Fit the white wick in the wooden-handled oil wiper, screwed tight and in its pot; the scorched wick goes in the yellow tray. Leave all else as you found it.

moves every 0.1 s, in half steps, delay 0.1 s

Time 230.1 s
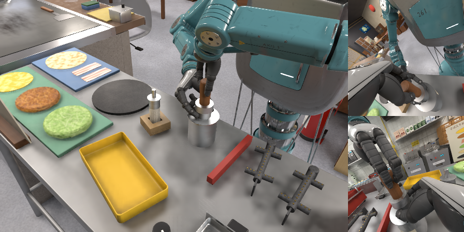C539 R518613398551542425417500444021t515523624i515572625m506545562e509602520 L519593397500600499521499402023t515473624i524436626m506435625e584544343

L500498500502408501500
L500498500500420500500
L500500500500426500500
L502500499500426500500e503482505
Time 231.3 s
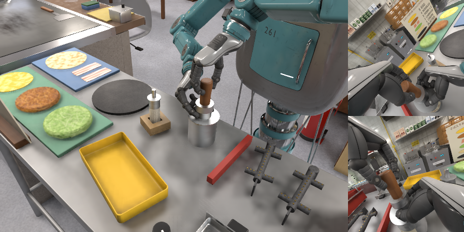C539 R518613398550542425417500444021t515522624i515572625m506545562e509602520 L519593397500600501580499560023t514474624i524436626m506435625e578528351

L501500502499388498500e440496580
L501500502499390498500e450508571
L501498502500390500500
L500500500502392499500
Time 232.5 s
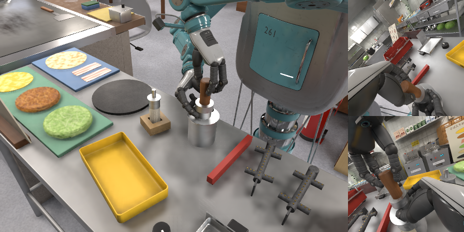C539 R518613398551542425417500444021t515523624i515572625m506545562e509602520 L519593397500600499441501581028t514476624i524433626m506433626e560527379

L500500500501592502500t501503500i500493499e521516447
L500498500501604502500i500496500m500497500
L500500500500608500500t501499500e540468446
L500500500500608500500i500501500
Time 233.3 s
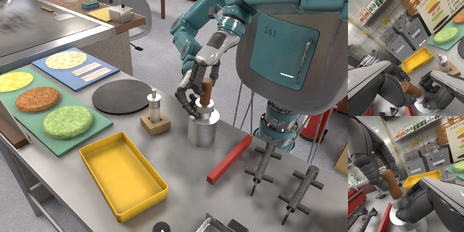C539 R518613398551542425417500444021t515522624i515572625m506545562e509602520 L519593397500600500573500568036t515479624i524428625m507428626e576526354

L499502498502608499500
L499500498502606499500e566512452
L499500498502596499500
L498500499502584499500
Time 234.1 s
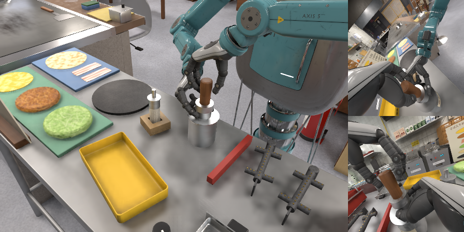C539 R518613398550542425417500444021t515523624i515572625m506545562e509602520 L519593397501600500580499440036t515479624i524428625m507428626e594533338

L499502498500600500500
L500502500500608500500
L501500502500610500500
L501500502498612501500e419500569
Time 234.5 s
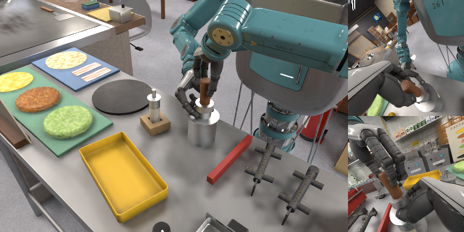C539 R518613398550542425417500444021t515522624i515572625m506545562e509602520 L519593397500600500522500403036t515479624i524428625m507428626e585548343

L500500500498610501500t500499500i500501500m500502500e421484577
L498500501498602501500t500495500i500505500m500506500
L500502500496590499500
L500500500496568499500t500495500i500505500m500506500
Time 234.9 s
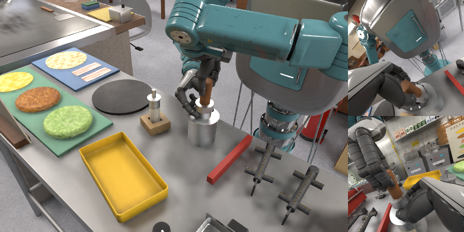C539 R518613398550542425417500444021t515522624i515572625m506545562e509602520 L519593397500600502447501415033t515477624i524429625m507430626e569548357

L499498498496544499500t500501500i500505500m500506500e475480540
L499500498496522501500i500505500m500506500
L499500498496508501500t500497499i500501499m500502499
Lt501487498i499503499m499504498
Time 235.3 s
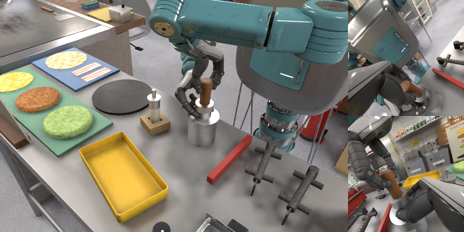C539 R518613398550542425417500444021t515523624i515572625m506545562e509602520 L519593397500600501421501439026t515477625i524434626m507436626e564545366

Lt502479495i499507498m499507497
Lt502478493i498510497m499510495
L499500498500498500500t502480494
L499498498500488500500i498511497m500511496
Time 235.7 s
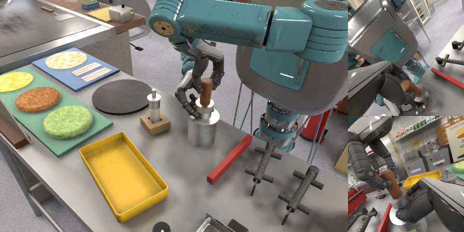C539 R518613398550542425417500444021t515523624i515572625m506545562e509602520 L519593397500600500420500440023t515473624i524434625m506436625e563545366

L500498500500470500500i499511497
L502500499500448500500t502482495m500510496e530500455
L501500498500426500500i499510497m500510496
L501498498500406500500t502481495
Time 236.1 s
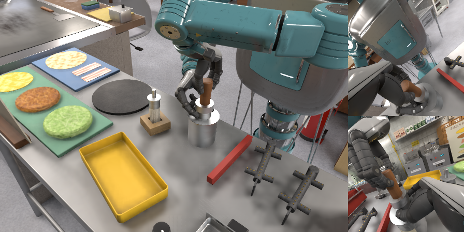C539 R518613398551542425417500444021t515523624i515572625m506545562e509602520 L519593397500600500440500420023t515473624i524435625m506436625e566546362

L501498498500394500500e576498420
L501500498501390502500
L499500498501390502500e580478436
L499500498502392501500
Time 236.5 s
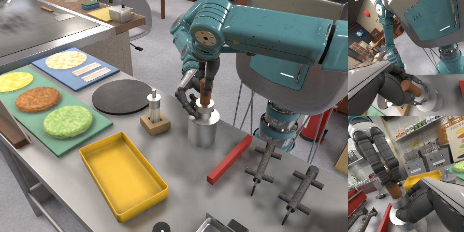C539 R518613398551542425417500444021t515523624i515572625m506545562e509602520 L519593397500600499512499401023t514473624i524435625m507436625e581545346

L499498498502396501500e558440468
L502498499502408501500
L502498499502420501500
L500500500502426501500
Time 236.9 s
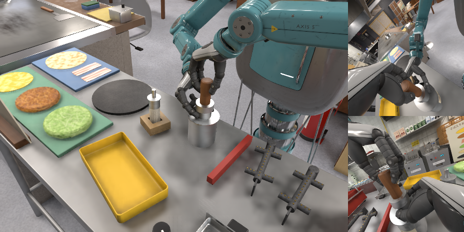C539 R518613398551542425417500444021t515522624i515572625m506545562e509602520 L519593396501600499574499432023t515473624i524435625m507436625e593534339

L502500501500426500500e500478506
L502500501500426500500e490512503
L500500500500420500500
L498498501500406500500
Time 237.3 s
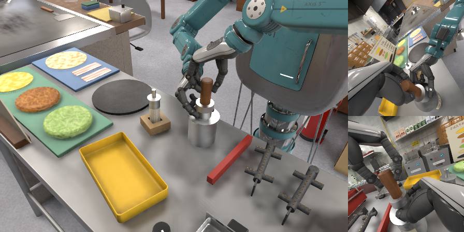C539 R518613398551542425417500444021t515522624i515572625m506545562e509602520 L519593396501600500598499480023t514473624i524435625m507436625e593530340

L499498502500396500500
L498498501501390502500e428486558
L500500500501388502500
L500500500498388501500
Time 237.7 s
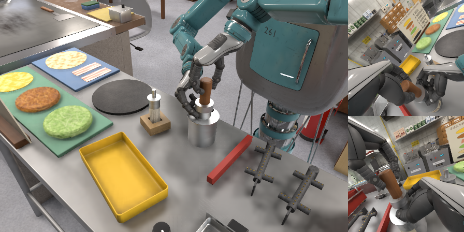C539 R518613398550542425417500444021t515522624i515572625m506545562e509602520 L519593396500600501585499552023t514473624i524435625m507436625e582528347

L500500500498390499500t504481494e431504576
L500500500499390498500e440500578
L500498500499390498500
L500498500499390498500
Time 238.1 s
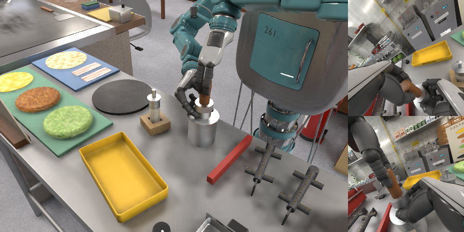C539 R518613398550542425417500444020t515523624i515572625m506545562e509602520 L519593396499600501522499598023t515474624i524435625m507436625e568528362

L500500500499392498500
L501498502499404498500e475506548
L501496502499420498500e484488541
L501494502500446500500e490478532
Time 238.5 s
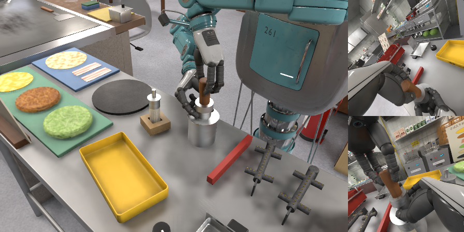C539 R518613398550542425417500444020t515523624i515572625m506545562e509602520 L519592396500600500451499587023t516473624i524435625m507436625e561533373

L502494501500468500500e497462528
L500494500500486500500
L500492500
L500496500500500500500t501484496i498508498m499507497
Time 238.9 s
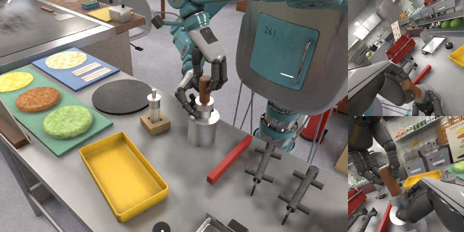C539 R518613398550542425417500444020t515523624i515572625m506545562e509602520 L519591397500600500433500574023t516473624i524435625m507436625e560527379

Lt501485496
L500500500t501483496i498509498m500508497
Lt502481495i498510497m500509497
Rt502521494i503480495
Rt501510498i501491498 L500490500500508500500
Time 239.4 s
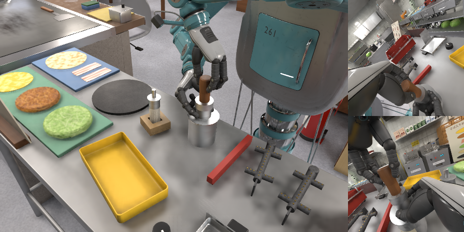C539 R518613398550542425417500444020t515523624i515572625m506545562e509602520 L519591397499600500433500574023t516474624i524435625m506436625e560527379

Rt500499500i499500500 L500474500500518500500t501480494e507496488
Ri500501500 L503464495500536500500e513486478
Rt500498500i500501500 L510464489500558500500
Rt500498500i500502500 L515464479500576500500e538450457
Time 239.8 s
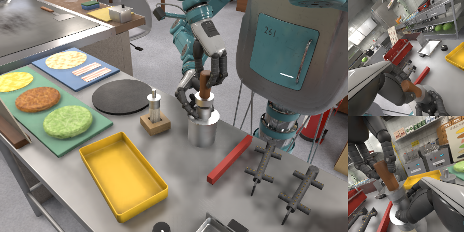C539 R518613398550542425417500444023t515521625i515574625m506545562e509602520 L519587396500600500444500583023t516474624i523435625m506436625e561525377

Rt500497500i500503500 L522470472500586500500e555436448
R500490500498498499500e504504501 L529480461499590498500e569446432
R500478500495498497500e509506502 L537490453499592498500e583468414
R499470498493500496500i500499500m500499505e512510499 L544498445500594500500e598486400
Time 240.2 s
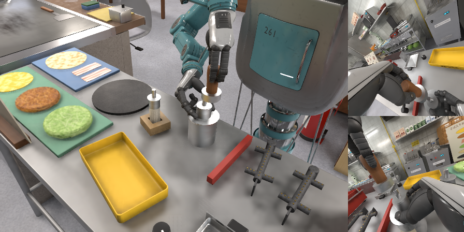C539 R518612398551542425417500444027t515518625i515576625m506545562e510602520 L523580390500600500502500600023t516473624i523435625m506436626e572514365

R499466498493500496500i500499500m500499506e514512498 L546500440500594500500e617502395
R501468498493500496500m500501507e514510496 L547498442500592500500e633518399
R500474500495500495500t500502500m500500508e510508497 L545500445499592498500e644532411
R500484500t500506500i500495500 L540500448499586498500e641540430
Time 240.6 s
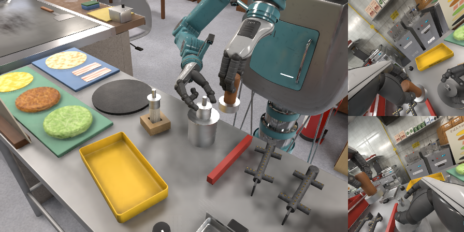C539 R518605398552536423417500444027t515517625i515576625m506544568e512604520 L532580378500600500565500576023t516473624i523435625m506436626e596514344

R500492500 L535500454500578500500t500481494e630542451
Rt500505500 L527498462500560500500
Rt500505500i500496500 L520500472500540500500
Rt500505500i500496500 L510500483500522500500
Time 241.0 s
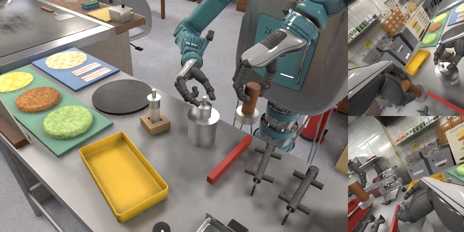C539 R518603398553535423417500444020t515523625i515572625m506543574e512605520 L540580369500600500595500530023t515473624i523435625m506436626e623522333

Rt500505500i500496500
Rt500505500i500496500
Rt500505500i500496500
Rt500505500i500495500
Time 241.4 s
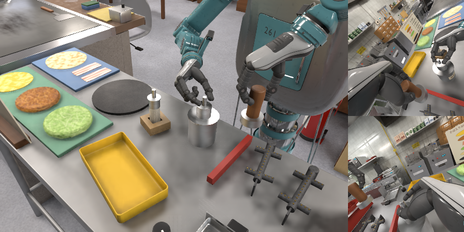C539 R518603398553535422417500444012t515529625i515567625m506544574e512605520 L541580367500600500598500520023t515473624i523435625m506436626e627524332

Rt500505500i500495500
Rt499505500i500495500
Rt500505500i501495500
Rt500505500i501495500
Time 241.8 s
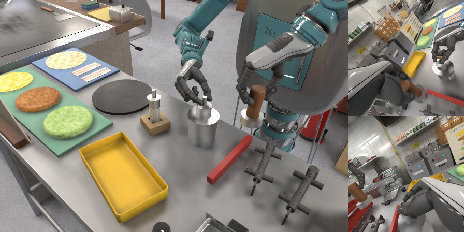C539 R518603398553535422417500444003t515534625i515562625m506544574e513605520 L541580367500600500598500521023t515473624i523435625m506436626e627524332

Rt500500499
Rt501507497i501494498m500500499
Rt501514495i502488495m500500497
Rt502520493i503484493
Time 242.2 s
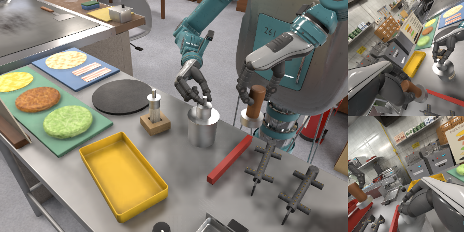C539 R518603398553535422417500444001t515535625i516559626m506544574e513605520 L541580367500600500598500521023t515473624i523435625m506436626e627524332

Rt502518494m500500497
R500490500m500500497
R500468500m500500497e508508490
R500442500t502515495i501486495m500500497
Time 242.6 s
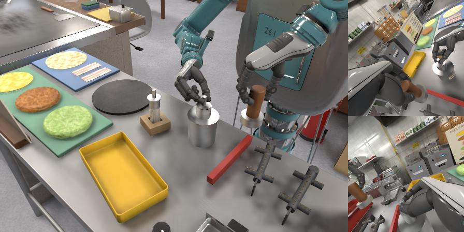C539 R518603398553535423417500444000t515538624i517558625m506544570e512605519 L541580367500600500598500521023t515473624i523435625m506436626e627524332

R500422500t501512496i500489496m500500497
R498410499t502514495i501487495m500500497
R500406500t502515494i502485494m500500497
R495412495501500502500t502516494i502484494m500500497
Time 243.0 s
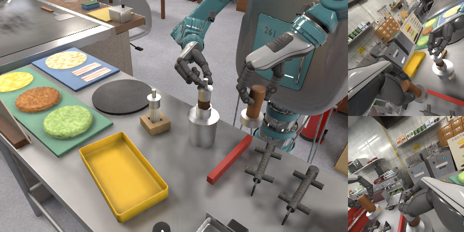C539 R518587398553535422417500444000t515538624i516559625m506544566e509604514 L541580367500600500598500521023t515473624i523435625m506436626e627524332

R481428482507502511500
R465450468513504517500i503484494m500501498
R451478457519504524500
R446502452522504529500e459448447
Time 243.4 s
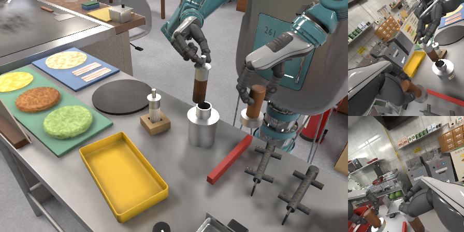C539 R514572394549542424417497445000t515538624i516559625m507544563e500596503 L541580367500600500598500521023t515473624i523435625m506436626e627524332

R446518452525506531500e468452450
R447530454525506531500
R451538455523506531500
R451542457523506531500
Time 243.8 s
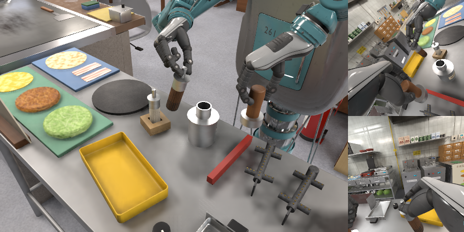C539 R502576384535564431416489446000t515538624i516559625m507545563e493587493 L541580367500600500598500521023t515473624i523435625m506436626e627524332

R453542456525506531500
R453542454525506531500
R455544454523506531500
R455544456523506531500
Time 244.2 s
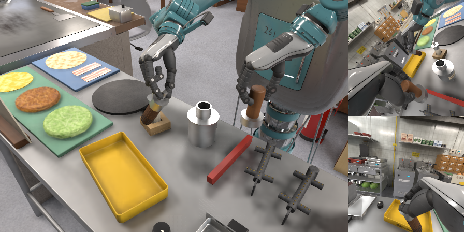C539 R491586375517581443418480447000t515538624i516559625m507545563e492582482 L541580367500600500598500521023t515473624i523435625m506436626e627524332

R453544456523506531500
R455544456522506529500
R457544455522506529500e510468444
R463538462519506526500e507460448
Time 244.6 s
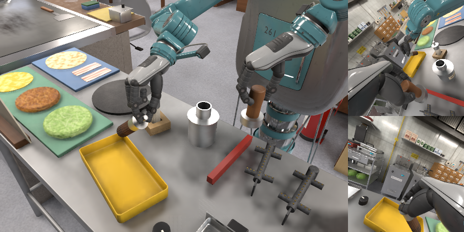C539 R482595367498590456421472446000t515538624i516559625m507545563e494577471 L541580367500600500598500521023t515473624i523435625m506436626e627524332

R472526472513504519500e507468463
R483516484507502511500e506480476
hold
R499500498501500502500
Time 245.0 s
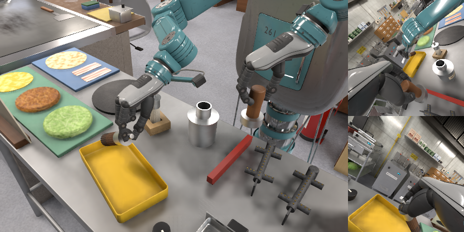C539 R474602361482593469424466445000t515538624i516559625m507545563e495571463 L541580367500600500598500521023t515473624i523435625m506436626e627524332

hold
R500500500
hold
hold
hold
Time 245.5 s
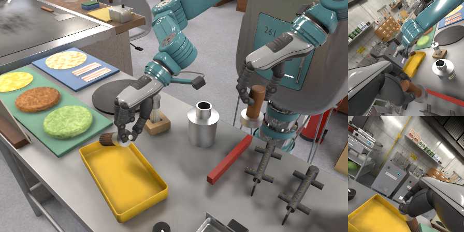C539 R474603360481593469424466445000t515538624i516559625m507545563e495570463 L541580367500600500598500521023t515473624i523435625m506436626e627524332

R501500502
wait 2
R500500500
hold
R500502500
R500516500t503515495e500500500
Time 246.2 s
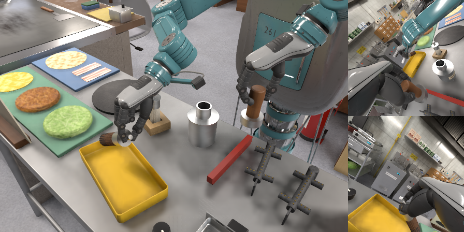C539 R474603361481593469424466445000t515538624i516559625m507545563e495571463 L541580367500600500598500521023t515473624i523435625m506436626e627524332

R501538502e498500501
R501554502e498498501
R502560499e501496496
R504558491e509494485
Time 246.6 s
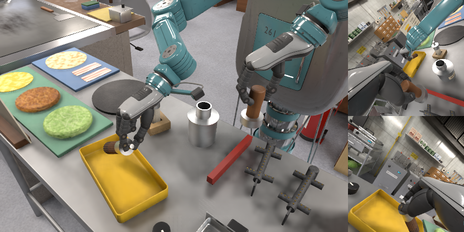C539 R474611361481593469424466445000t516538624i516558625m507545563e495571463 L541580367500600500598500521023t515473624i523435625m506436626e627524332

R505552480e516496473
R504544474e520496466
R502540475e524496465
R500534477e524496467
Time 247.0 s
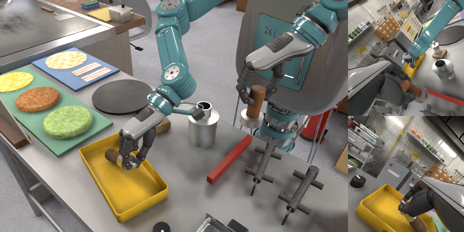C539 R474622356481593469424466445000t516538624i516558625m507545563e498570458 L541580367500600500598500521023t515473624i523435625m506436626e627524332

R499532482e526504473
R498528484e521508478
R497524488t501513495i502486495e518506483
R498514492t501506498i501494498
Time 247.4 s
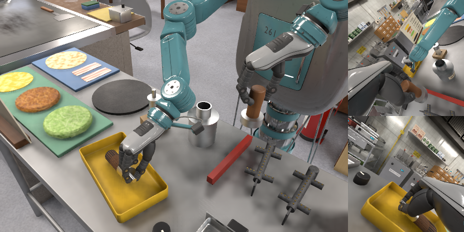C539 R474629353481593469424466445000t516538624i516558625m507545563e503570452 L541580367500600500598500521023t515473624i523435625m506436626e627524332

R501508496t500499500i500501500
Rt500499500
Rt500498500i500502500
R500500500t500498500i500502500
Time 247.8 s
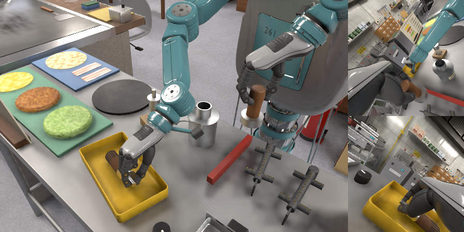C539 R474630352481593469424466445002t516536624i516560625m507545563e505571450 L541580367500600500598500521023t515473624i523435625m506436626e627524332

Rt500495500i500504500m500500501
Rt499492500i499507500m500500502
Ri499505500m500499507
Rm500499504
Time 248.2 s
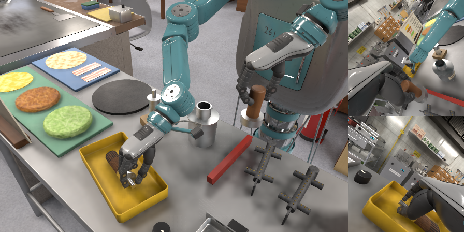C539 R474630352481593469424466445011t516530624i516566625m507545564e505571450 L541580367500600500598500521023t515473624i523435625m506436626e627524332

Rt500498500m500499507
R500492500t500499500m500500505
R500470500m500500505
R499446502499500498500
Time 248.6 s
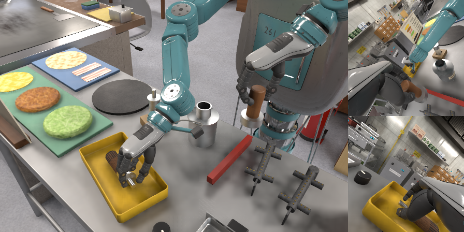C539 R474629352481593469424466445013t515527624i515567625m507543572e505571450 L541580367500600500598500521023t515473624i523435625m506436626e627524332

R497428511497500497500
R495422528494498491500
R489428553488496485500
R484438574484496477500
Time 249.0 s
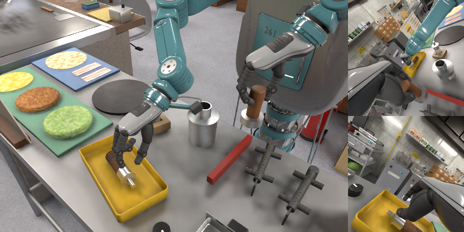C539 R473614356485593465423467445014t515527624i515567625m507544574e497563456 L541580366500600500598500521023t515473624i523435625m506436626e627524332

R482444588480496472500
R483446591478494471500
R483446591478494471500
R481446594477494469500
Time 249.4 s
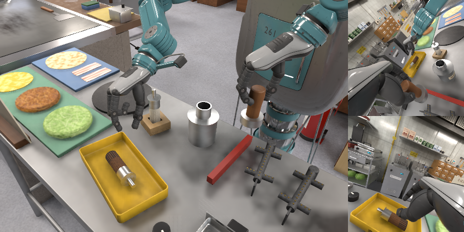C539 R471602373503587451419474447014t515527624i515567625m507544574e484559479 L541580367500600500598500521023t515473624i523435625m506436626e627524332

R481446594477494469500
R483448593477494469500
R485452591478494471500
R490464587478494471500
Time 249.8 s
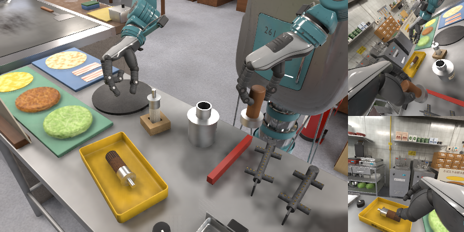C539 R468590392523575439417483447014t515527624i515567625m507544574e481555505 L541580367500600500598500521023t515473624i523435625m506436626e627524332

R498486581475494469500
R511510572475494469500
R523538564478494471500
R533560555478494471500e518500545
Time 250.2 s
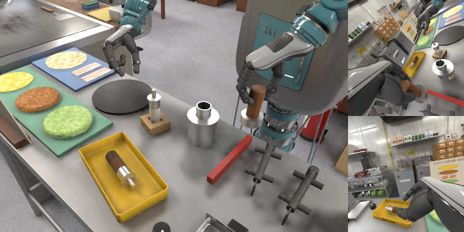C539 R469588408540557428416491446014t515527624i515567625m507544574e485553525 L541580367500600500598500521023t515473624i523435625m506436626e627524332

R537572548478496473500
R537568538481496476500
R532552527487496483500
R521534515491496490500
